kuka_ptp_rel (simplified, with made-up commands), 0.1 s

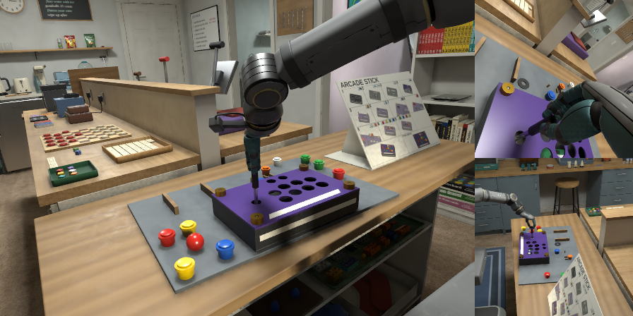R joints -33 13 4 102 -48 57 92, 485 182 144, 8 -3 -100, 86 -51 8, 5, tips 13 32 104, 20 49 105, 5 50 105. Torso joints 446. Base. Camera 1 497 358, 82 -47 -31, -51 -86 -6

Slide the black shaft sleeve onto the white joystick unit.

PTP_REL {A1 -0.03, A2 0.11, A3 -0.03, A4 0.17, A5 -0.15, A6 -0.18, A7 0.26}
GRIP(0.0)
